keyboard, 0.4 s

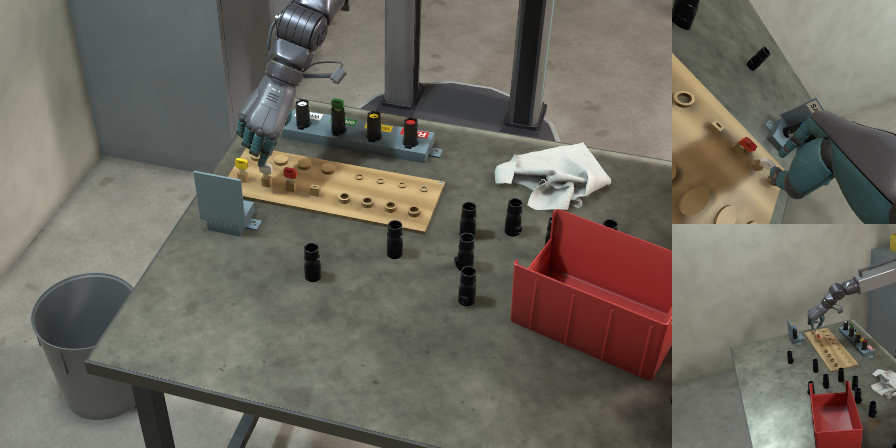R -154 1124 1472, -25 97 9, -32 0 -95, 3, tips 15 32 122, 16 63 122, 7 36 87, -9 32 78, -19 33 70. Base. Camera 1192, -2 66 75, 100 3 0

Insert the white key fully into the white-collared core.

> a1 f3 s1 x1 index 0 -2 0
